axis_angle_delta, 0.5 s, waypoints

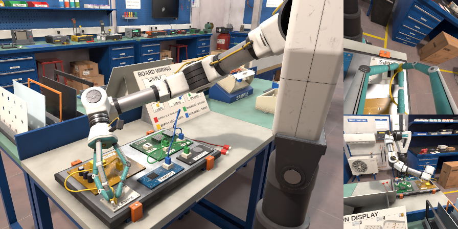R 413 126 920, -57 53 -63, 64 77 7, 9, tips 0 -12 199, 8 4 199, -10 7 199. Base. Camera 36 580 1377, 39 -84 -37, -90 -43 2

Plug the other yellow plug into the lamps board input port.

position: 0.0 0.0 1.2; gripper: 0.0; thumb: 0.0 0.6 -0.2; index: -0.6 -0.3 -0.2; middle: 0.7 -0.5 -0.2
